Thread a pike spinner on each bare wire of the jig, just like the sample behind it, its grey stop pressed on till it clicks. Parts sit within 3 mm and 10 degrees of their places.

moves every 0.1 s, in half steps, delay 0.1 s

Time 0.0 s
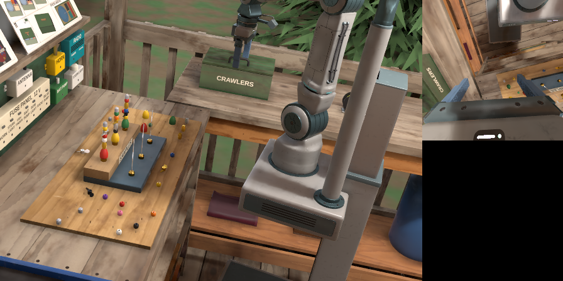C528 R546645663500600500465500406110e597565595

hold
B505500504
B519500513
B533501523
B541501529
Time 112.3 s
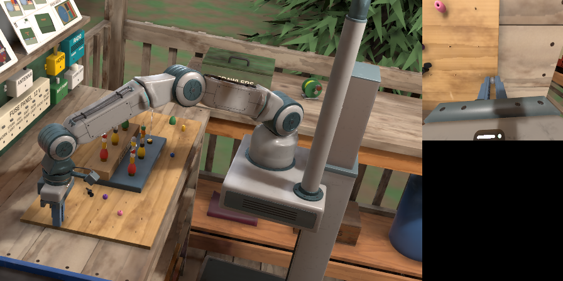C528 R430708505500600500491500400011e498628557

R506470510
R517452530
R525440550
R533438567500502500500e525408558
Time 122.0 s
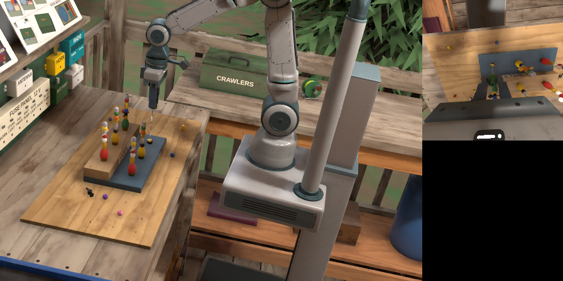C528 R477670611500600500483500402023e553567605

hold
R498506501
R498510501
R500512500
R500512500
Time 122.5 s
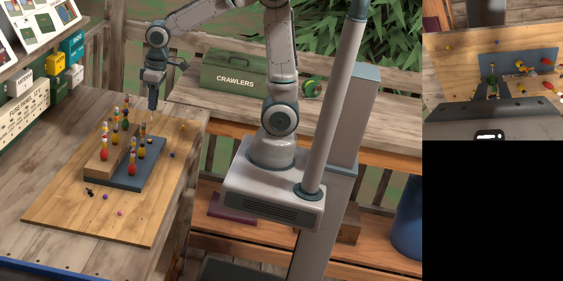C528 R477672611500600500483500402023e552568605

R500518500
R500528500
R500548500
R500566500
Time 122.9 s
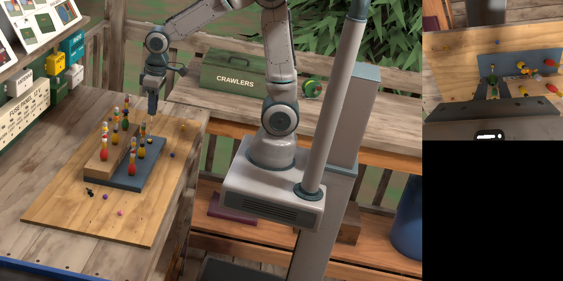C528 R477677611500600500483500402023e550568605

R500572500
R500568500
R501550502
R500530500
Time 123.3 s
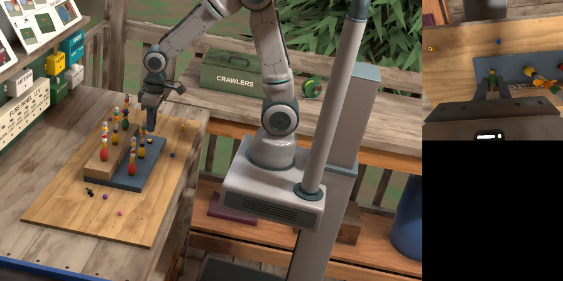C528 R477692611501600500483500402023e541572607

R502514499
hold
hold
hold
R500498500500500500517
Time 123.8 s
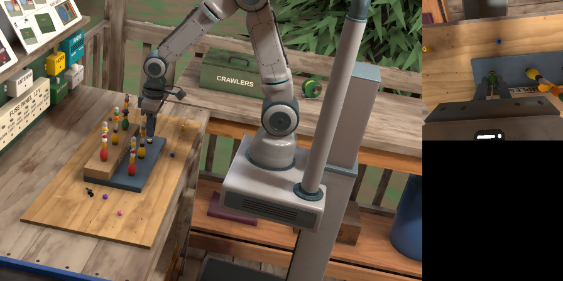C528 R477695611500600500483500402023e538573607

hold
hold
hold
R500492500500500500490
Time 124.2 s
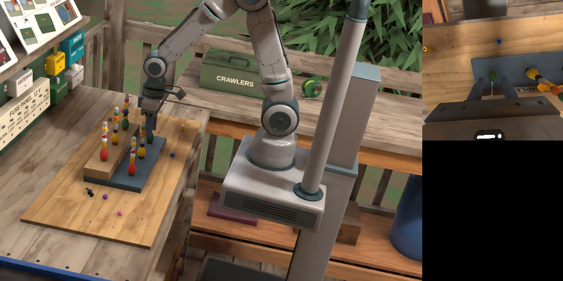C528 R477695611500600500483500402040e538573607

R500478500
R498454501500498500500
R499424503500496500500
R498404504500494500500
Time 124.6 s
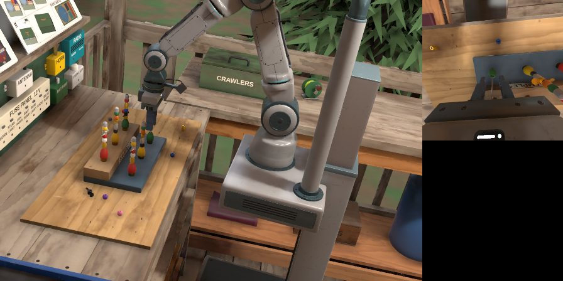C528 R477687611500600500484500401030e541571606

R494398506500490500500
R479418523500488500500
R458454546500488500500
R444498560499488498500
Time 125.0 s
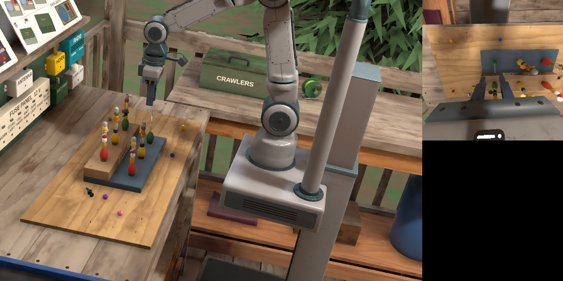C528 R474668614499600500491500400030e552568606

R441540564499488498500
R446566561500488500500
R449574557501490502500
R450578556501490502500
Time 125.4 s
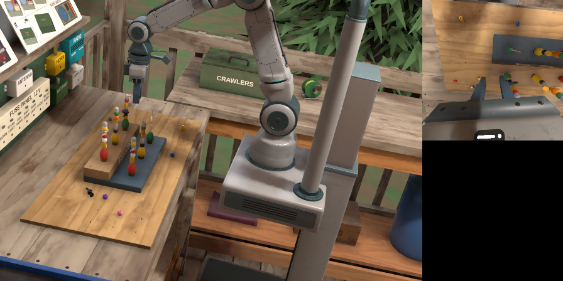C528 R462677628501600500500500400030e538573611

R453580552501488502500
R457580547500490500500
R464576540500492500500
R473564529501496502500
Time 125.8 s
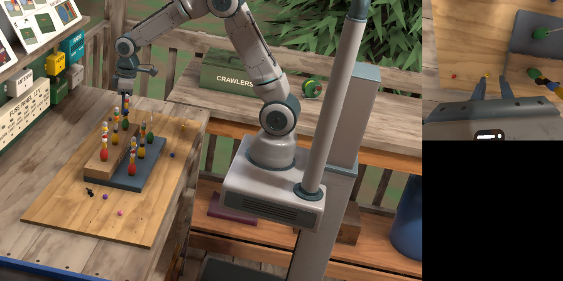C528 R452694639501600500508499400030e522583619

R488544515
R496524505
R500510500
hold
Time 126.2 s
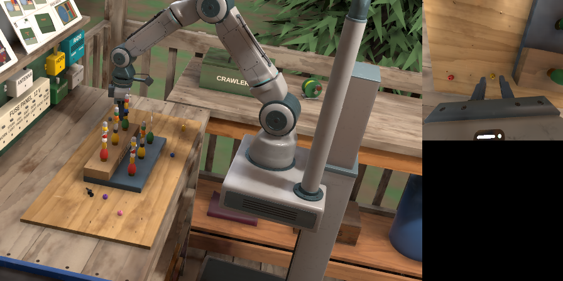C528 R449703642500600500509500400030e515589623

hold
R500512500
R500524500
R502524499
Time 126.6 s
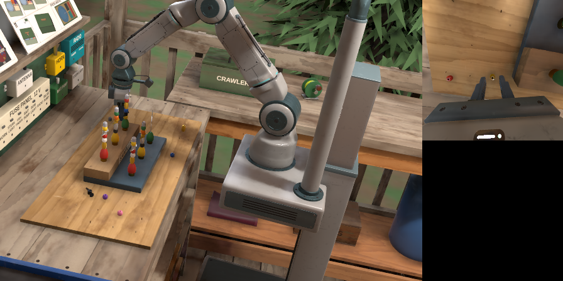C528 R449705642500600500509500400030e515590623

R502518499
R500510500
R500506500
hold
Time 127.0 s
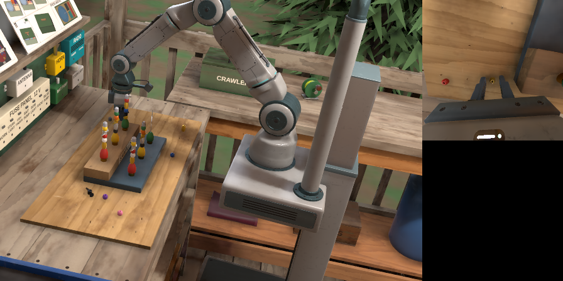C528 R449708642500600500509500400030e513591623

hold
R500500500500500500470
hold
hold
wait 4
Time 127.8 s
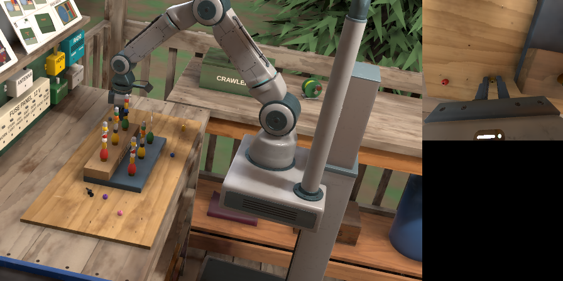C528 R449708642500600500509500400012e513591623

hold
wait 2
R502484499
R503466498
R509440492500504500500
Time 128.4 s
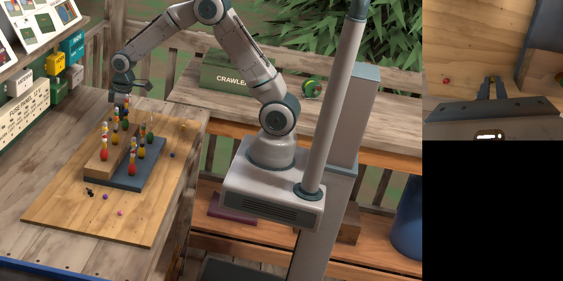C528 R449706642500600500509500400012e513591623

R517420482500510500500
R529412467500514500500
R540416458499516498500
R547426448499516498500
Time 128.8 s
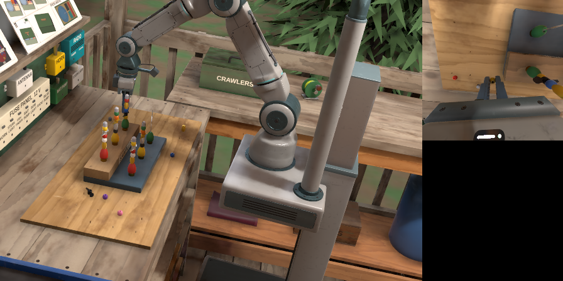C528 R454689636500600500501500400012e523582618

R553436442499516498500
R559446436500516500500
R562454434500514500500
R560464435499512498500
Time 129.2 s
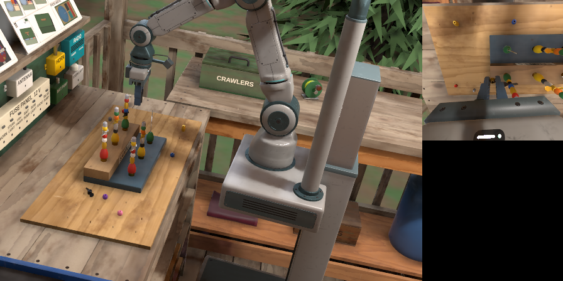C528 R466676623499600500489500401012e539573610

R555476441499510498500
R538490456
R523500473
R510502489
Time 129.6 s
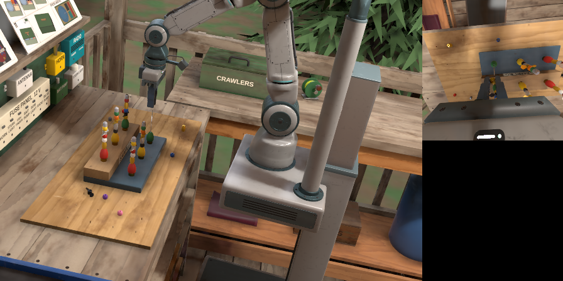C528 R476671612500600500483500401012e551568605

R502500496
hold
hold
R498506501
R498512501
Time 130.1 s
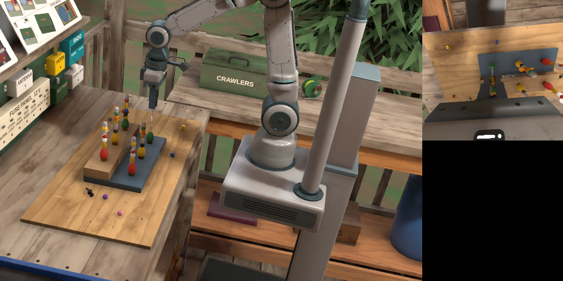C528 R477671611500600500483500401012e553568605

R500514500
R500512500
R501516502
R501524502
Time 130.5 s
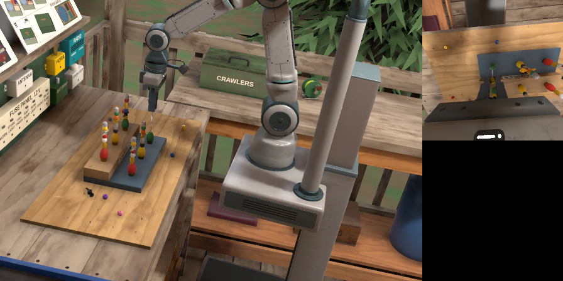C528 R477674611500600500483500401012e551568605

R500542500
R500558500
R500564500
R500560500
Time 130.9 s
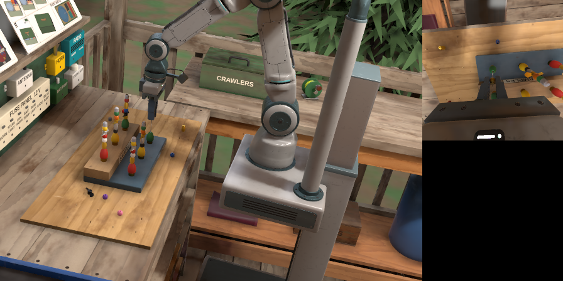C528 R477683611500600500483500401012e546570606

R502544499
R500526500
R500512500
hold
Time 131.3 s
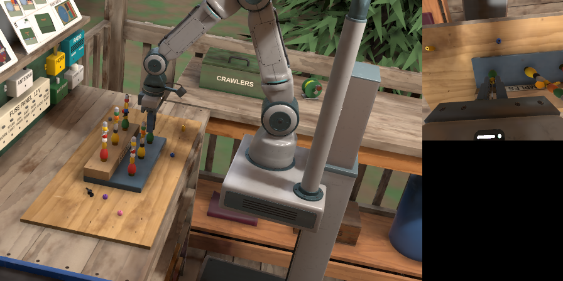C528 R477693611500600500483500401012e539572606

hold
hold
R501500502500500500518
hold
hold
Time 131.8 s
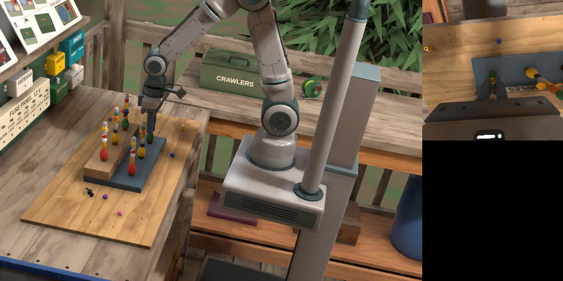C528 R477694611500600500483500401014e539572607

hold
R500490500500504500500
R500476500500508500500
R499450498500514500500
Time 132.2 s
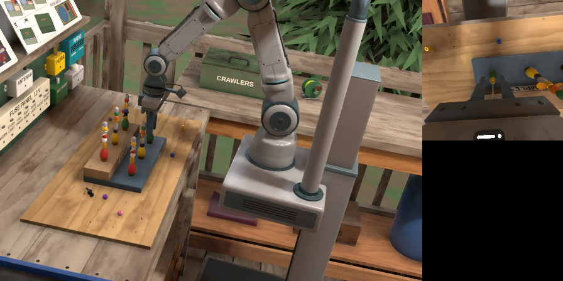C528 R477693611500600500482500402030e539572606

R499420498502522499500
R501400497502528499500
R503392493500530500500
R501392483500532500500
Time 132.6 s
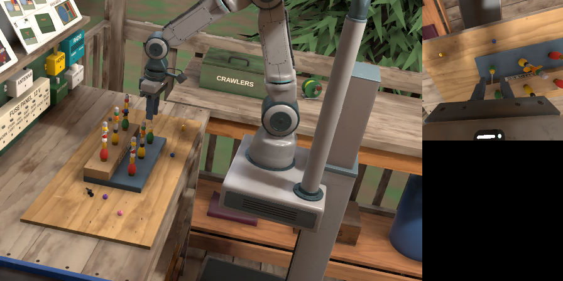C528 R477677610500600500467500406030e549569605

R500398467499532498500
R497420440499532498500
R491454413500532500500
R483488397500532500500
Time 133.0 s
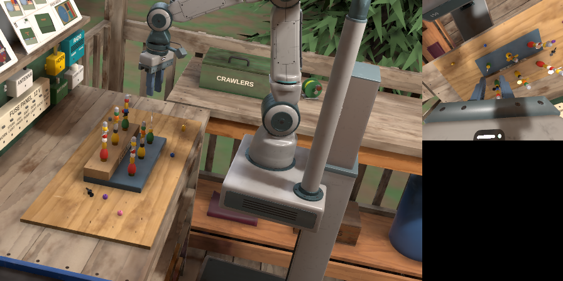C528 R477655603500600500445500416030e559566603

R475516395499532498500
R468532399499530498500
R465540401500530500500
R460546404500528500500
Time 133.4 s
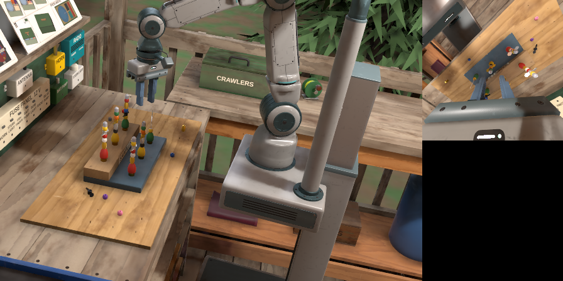C528 R472657581500600500427500432030e552568599

R454550411498524501500
R450552415498516501500
R445554419
R441558424
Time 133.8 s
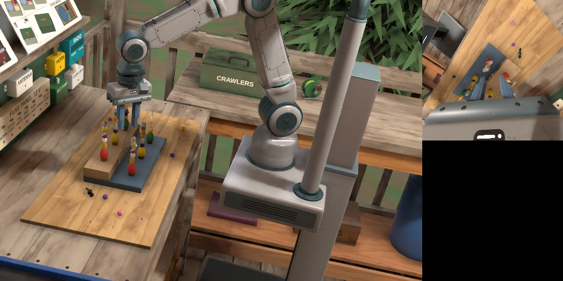C528 R462667561501600500416501446030e536574591

R438562430
R442570440
R444580450
R455588467
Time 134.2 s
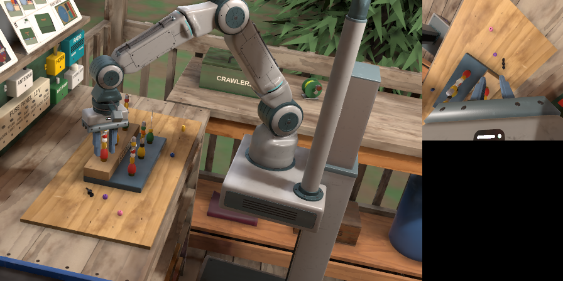C528 R449681545501600500416501446030e520586582

R475592483
R490576495
R496552500
R499528503
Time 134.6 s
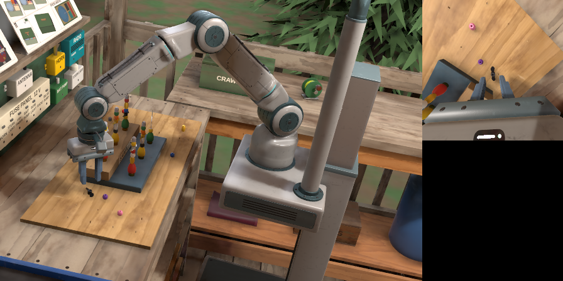C528 R443700540501600500416501446030e509597576

hold
hold
hold
hold
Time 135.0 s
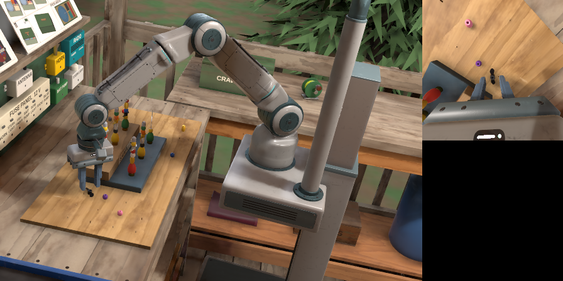C528 R443703540500600500416500446030e508598576

R500508500
R500516500
R500518500
R501512502
R501506502
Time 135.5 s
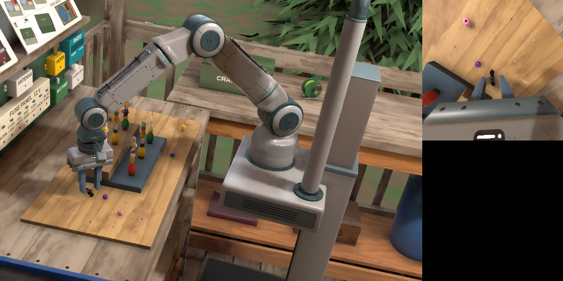C528 R443706540500600500416500446030e507599575

R498504501
hold
hold
R500498500500500500470
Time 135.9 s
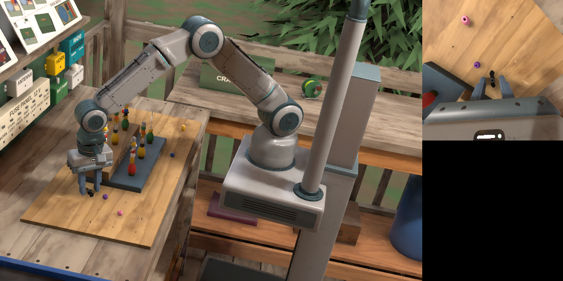C528 R442707540500600500416500446030e507600575

hold
hold
hold
hold
hold
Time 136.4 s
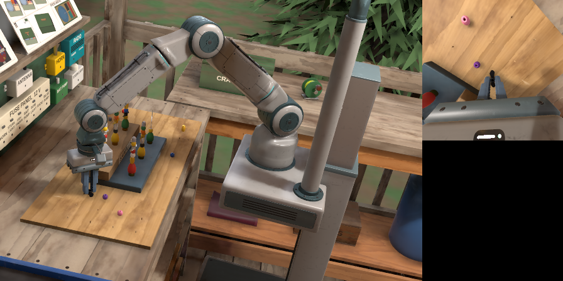C528 R442707540500600500416500446011e507600575

R503484501
R504464502
R510436505500502500500
R517416508500508500500
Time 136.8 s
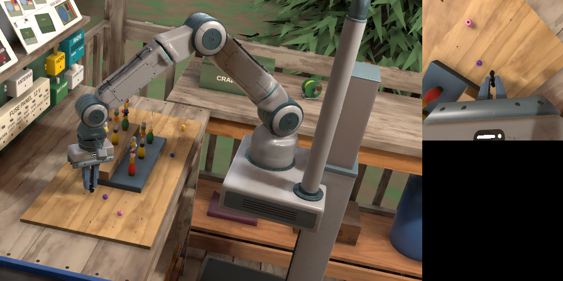C528 R443702540500600500416500446011e508598576

R530406517500516500500
R541406526502522499500e557442530
R551414539502526499500
R557424549500526500500
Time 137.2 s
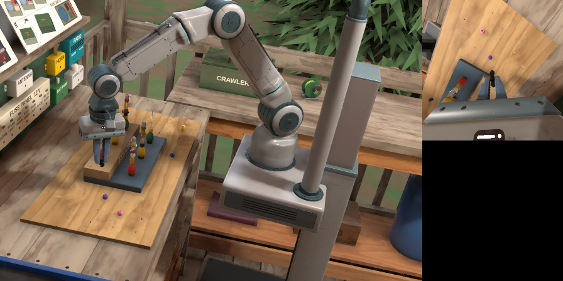C528 R450682545500600500409500458011e519586580

R563436557500526500500
R565444568501526497500
R561456577501526497500
R557466585502528499500
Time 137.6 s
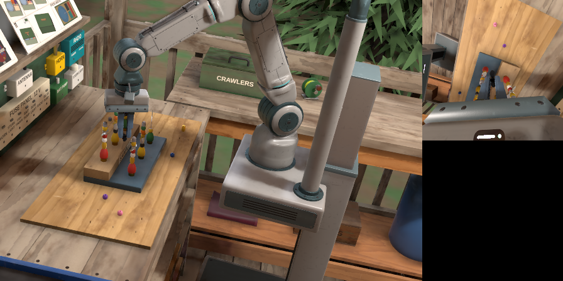C528 R464668558500600500403500476011e536574588

R551474591500526500500
R546480597500526500500
R537488602501526497500
R527496604501526497500
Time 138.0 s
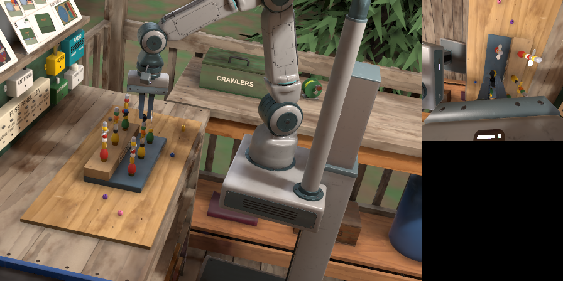C528 R475663578499600500400499497011e552568596

R516504606502526499500
R508510604500524500500
R500520595500516500500
R494528583503508501500
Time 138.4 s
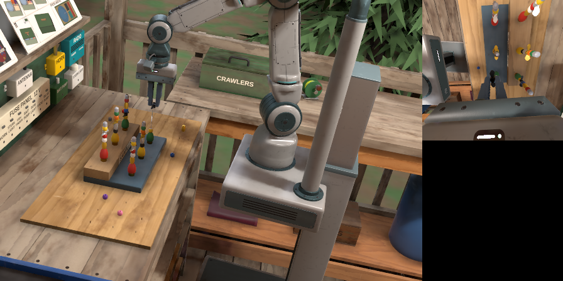C528 R478664601500600499401500515011e557567601

R494528554503504501500
R497524525
R498514508500500500500
hold
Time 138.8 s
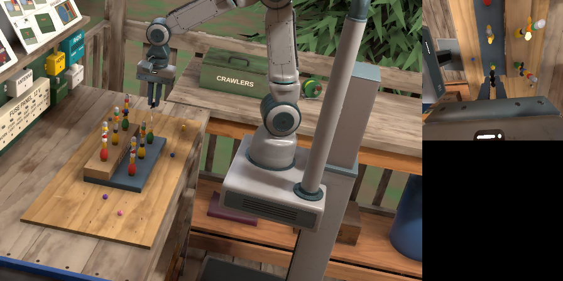C528 R477670611500600500402500517011e553567603

hold
hold
R500506500
R500510500
R500512500
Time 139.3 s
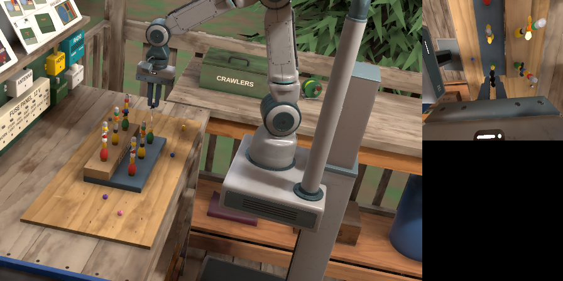C528 R477671611500600500402500517011e553567603

R500512500
R500516500
R500520500
R500534500
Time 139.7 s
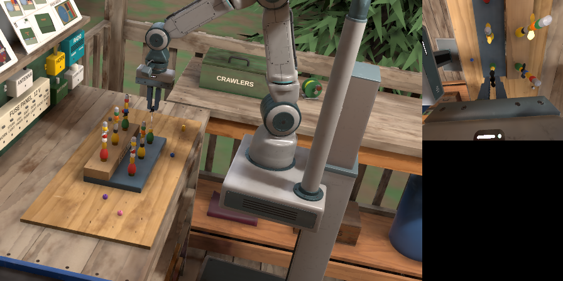C528 R477674611500600500402500517011e551568603

R500548500
R501554502
R501550502
R500536500
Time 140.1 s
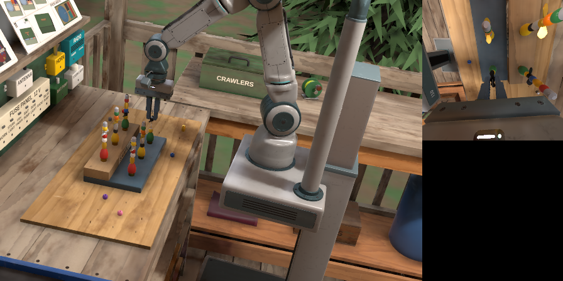C528 R477683611500600500402500517011e545570603

R500524500
R500510500
hold
hold
